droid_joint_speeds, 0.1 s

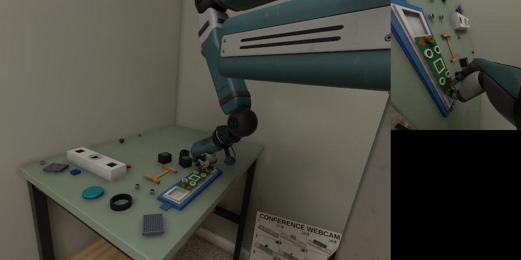R joints -3 80 134 -79 -40, 374 4 839, 26 -37 -89, 84 55 1, 7, tips 13 31 124, 15 62 125, 6 44 72. Torso joints 837. Base. Camera -108 387 1133, 79 -55 -26, -55 -83 8

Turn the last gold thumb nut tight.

[-0.05, 0.30, -0.09, -0.52, -0.70, 0.99, 0.000, 0.000, 0.000, 0.010, -0.018, -0.007, 0.000, 0.000, 0.000, 0.000, 0.000, 0.000, 0.00]
